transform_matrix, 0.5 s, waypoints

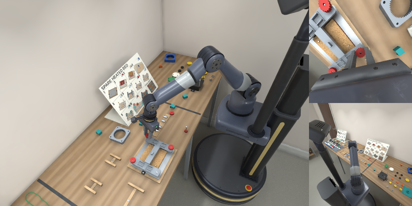R 451 466 897, 7 16 -98, 94 -35 1, 28. Base. Camera 65 975 1753, 39 -60 -70, -87 -49 -6
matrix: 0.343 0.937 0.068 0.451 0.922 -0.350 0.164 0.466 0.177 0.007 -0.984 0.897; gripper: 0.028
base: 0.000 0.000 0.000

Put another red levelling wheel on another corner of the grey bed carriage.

matrix: 0.345 0.937 0.059 0.452 0.923 -0.350 0.161 0.465 0.171 -0.001 -0.985 0.888; gripper: 0.001
